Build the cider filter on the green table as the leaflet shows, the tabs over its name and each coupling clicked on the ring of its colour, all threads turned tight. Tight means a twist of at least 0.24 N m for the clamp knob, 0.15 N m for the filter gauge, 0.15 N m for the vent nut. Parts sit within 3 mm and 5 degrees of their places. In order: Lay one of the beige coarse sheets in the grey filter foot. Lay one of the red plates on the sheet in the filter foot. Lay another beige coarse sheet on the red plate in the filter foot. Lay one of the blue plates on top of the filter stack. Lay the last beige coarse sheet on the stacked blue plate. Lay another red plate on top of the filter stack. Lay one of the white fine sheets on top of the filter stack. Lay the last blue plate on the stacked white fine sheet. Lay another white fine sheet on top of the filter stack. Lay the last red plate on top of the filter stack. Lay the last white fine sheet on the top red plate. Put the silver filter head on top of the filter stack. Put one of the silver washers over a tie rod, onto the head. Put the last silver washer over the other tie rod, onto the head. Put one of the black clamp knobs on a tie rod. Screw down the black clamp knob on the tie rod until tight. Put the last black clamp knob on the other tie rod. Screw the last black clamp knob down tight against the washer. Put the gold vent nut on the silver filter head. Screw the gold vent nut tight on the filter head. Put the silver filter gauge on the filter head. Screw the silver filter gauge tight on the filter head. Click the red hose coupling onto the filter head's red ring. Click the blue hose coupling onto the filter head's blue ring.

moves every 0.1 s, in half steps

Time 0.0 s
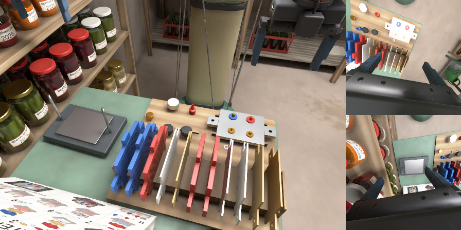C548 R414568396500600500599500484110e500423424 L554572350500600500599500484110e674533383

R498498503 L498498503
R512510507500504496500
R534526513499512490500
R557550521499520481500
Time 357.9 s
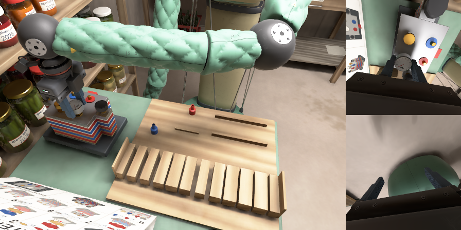C548 R471813490545587521490482598110e485645483 L430614358500600500536500593041e555573375

L502496501499584502500e494472490
L502496501500604500500
L502496501500614500500
L502496501499614502504e495468488
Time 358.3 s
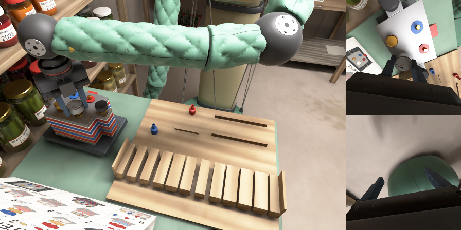C548 R471813490545587521490482598110e485645484 L430614358500600500589500546041e555567372

L502496501500618500500
L503496502500614500500
L503496502499616502500
L503496502500614500500e492472493
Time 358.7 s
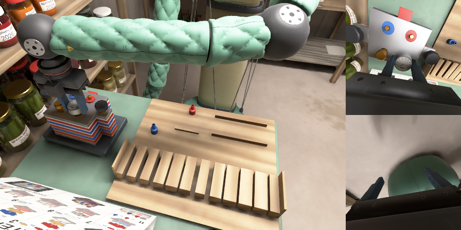C548 R471813490545587521490482598110e485645483 L429614358500600500594500467041e556561369

L503496502500616500500
L503496502500616500500
L503496502500616500500e489478499
L503496502500614500500
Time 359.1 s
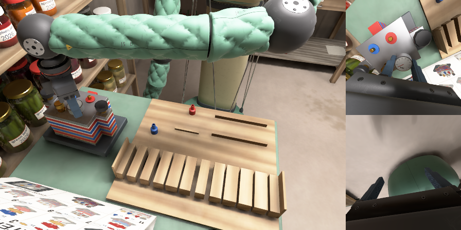C548 R471813490545587520490482598110e485645483 L429614358500600500540500408041e556556367

L503496502500614500500
L503496502500614500500e488482500
L503496502500616500500
L503496502500616500500
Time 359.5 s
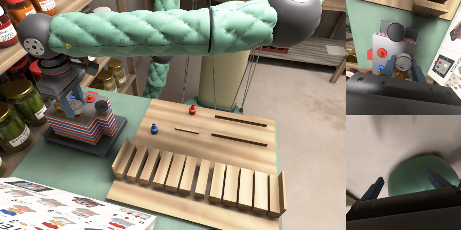C548 R471813490545587521490482598110e485645484 L429614358500600500461500408041e556551366

L503496502500612500500e488484500
L503496502500614500500
L504496500500614500500
L504496500501616498500
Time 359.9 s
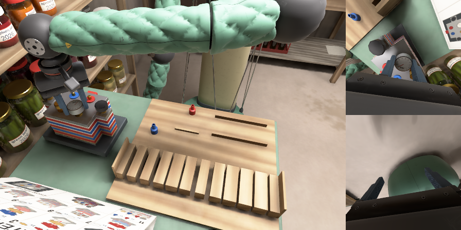C548 R471813489545587520490482598110e485645483 L429614358500600500407500464041e556548365

L504496500500616500500e485488503
L504496500500618500500
L504496500500614500500
L504496500500614500500e485486503
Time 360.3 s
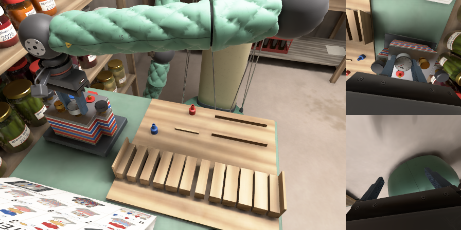C548 R471813490545587521490482598110e485645483 L430615358500600500410500544041e556546364

L504496500498616499500
L503496499498614499500
L503496499500594500500
L502496501500572500500
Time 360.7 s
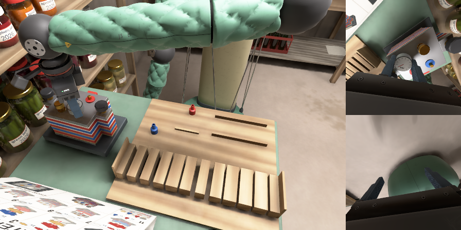C548 R471813490545587520490482598110e485645483 L430615358500600500462500593041e556543364

L502496501498540499500
L502496501498516499500
hold
hold
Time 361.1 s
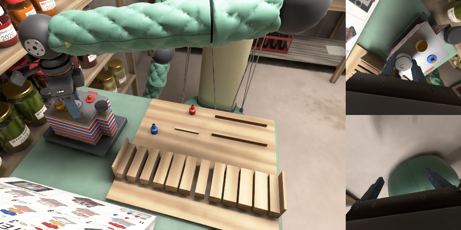C548 R471813490545587521490482598110e485645483 L430615358500600500474500597041e555543364

L502496501500474500510e490500506
L503496502500448500500
L503496502498418499500
L502496501498398499500
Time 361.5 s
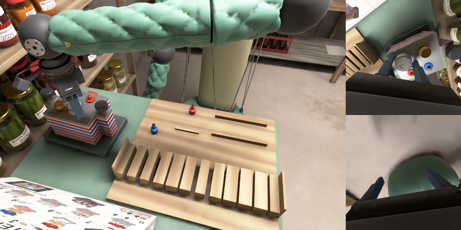C548 R471813490545587520490482598110e485645483 L430615358500600500437500578051e556543364

L501496503500388500500e488516509
L502496504500386500500
L503496502500386500500
L503496502500386500500e488518509
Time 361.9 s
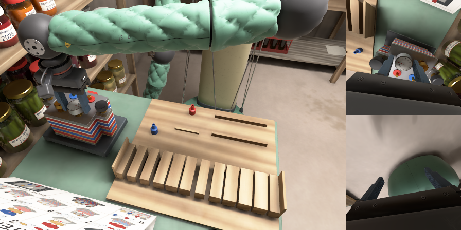C548 R471813490545587520490482598110e485645483 L430615359500600500400500508051e556546365

L502496501500384500500
L502496501500388500500
L502498501500386500500e490522510
L502496501500386500500
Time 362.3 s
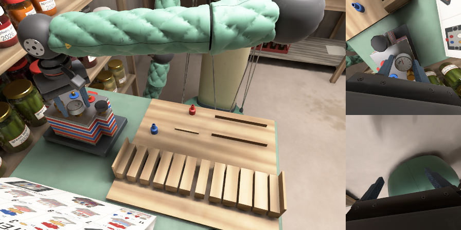C548 R471813490545587520490482598110e485645483 L429614358500600500425500434051e556549365

L502496501498388499500
L503498502498386499500e491520511
L503496502500384500500
L503496499500386500500
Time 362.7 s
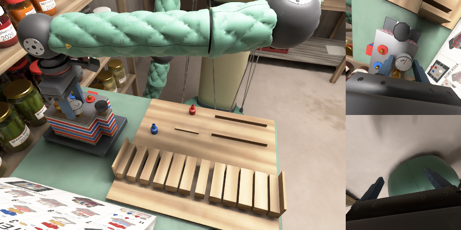C548 R471813490545587520490482598110e485645483 L429614358500600500496500400051e556552366

L503498499500386500500e493522512
L504498500500392500500
L504496500499408502500
L503496502500428500500
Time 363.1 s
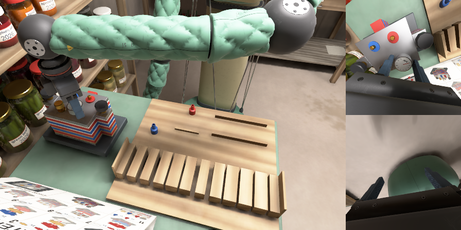C548 R471813490545587521490482598110e485645483 L430614358500600500562500422051e556557367

L502496501500460500500
L501498503500490500483
L503498502500530500500e490490501
L503496502500564500500
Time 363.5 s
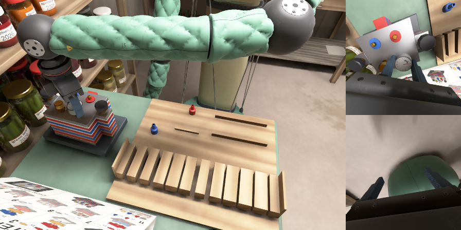C548 R471813490545587520490482598110e485645483 L429615358500600500560500420041e556557368

L503496502500590500500
L503496502500606500500e488482500
L503496502500616500500
L503496502500616500504
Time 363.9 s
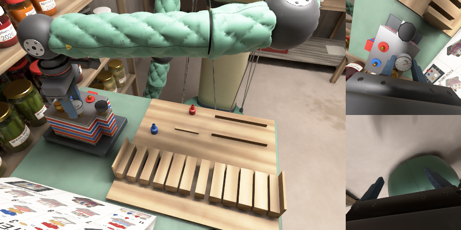C548 R471813490545587521490482598110e485645483 L429615358500600500489500401041e556553366

L503496502500618500500e491480500
L503496502500616500500
L503496502500618500500
L503496502500614500500
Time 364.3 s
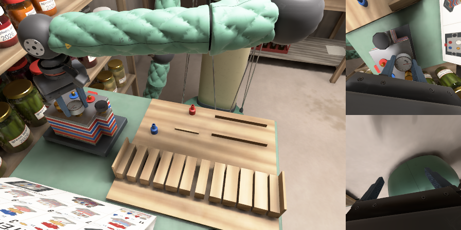C548 R471813490545587520490482598110e485645483 L429615358500600500419500441041e556549365

L503496502500602500500e489488503
L503496502500586500500
L503496502500576500500
L503496502500568500500
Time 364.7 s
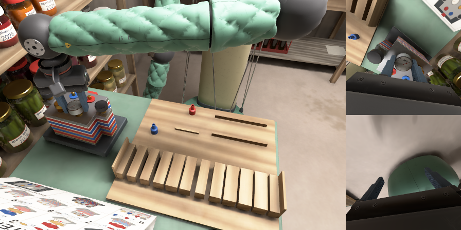C548 R471813490545587521490482598110e485645483 L430615358500600500400500494042e556547365

L503496502500566500500e491494504
L503496502500572500500
L503496502500570500500
L503496502500560500500
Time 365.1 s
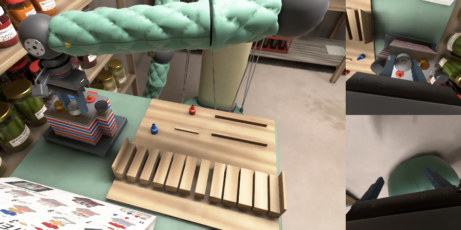C548 R471813490545587521490482598110e485645483 L430615358500600500408500538042e556545364

L503496502500540500500
L503494502500520500500
hold
hold
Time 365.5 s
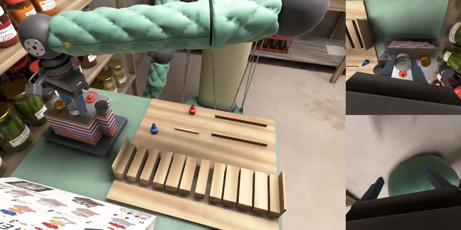C548 R471813490545587521490482598110e485645483 L430615358500600500413500549041e556545364

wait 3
L505492503
hold
hold
L503496502500500500500
hold
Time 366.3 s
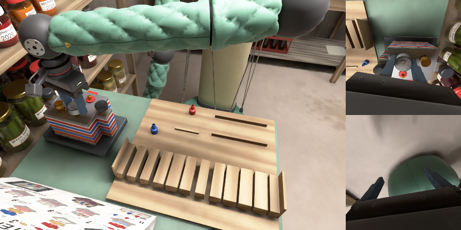C548 R471813490545587520490482598110e485645483 L430615358500600500413500549041e556545364

hold
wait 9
L503496502500500500510
hold
hold
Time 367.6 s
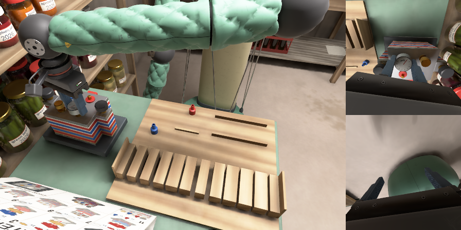C548 R471813490545587521490482598110e485645483 L430615358500600500413500549041e556545364

hold
L503494502
L503470502500502500500
L505440503
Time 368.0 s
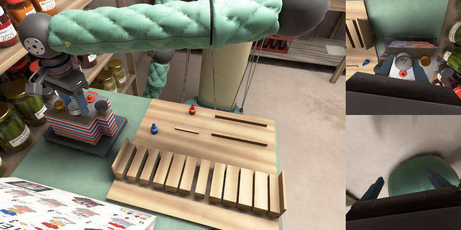C548 R471813490545587521490482598110e485645483 L430613359500600500413500549051e556544364

L518418505500502500500
L537418512
L573458521500502500500e560486472
L606510533500502500489e588512467
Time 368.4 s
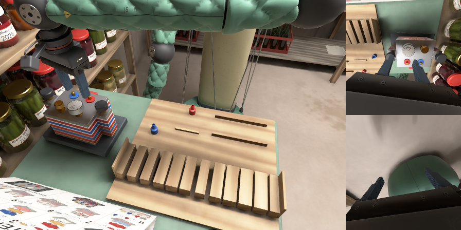C548 R471813490545587520490482598110e485645483 L437599361500600499414500550051e564538359

L625546539e605534470
L630554542503502499500e609540475
L628552543e608538481
L626552542501502498500e605536486
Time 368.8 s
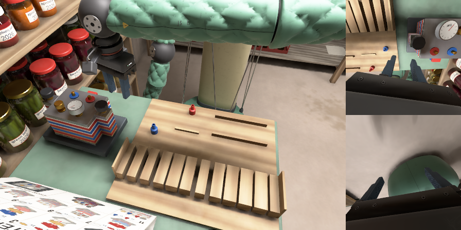C548 R471813490545587521490482598110e485645484 L462609369500600500414500551040e587543354

L628554543500502500500e609536491
L628554541500502500500e611532495
L628552541501502498500e608530500
L628552541501504498500e608528504
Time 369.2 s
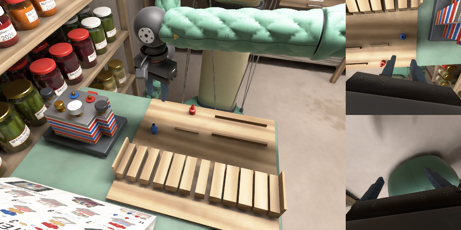C548 R471813490545587520490482598110e484645484 L488620377500600499415500553040e610549352

L624550541e605528509
L616550539e601524512
L587548529
L550542517
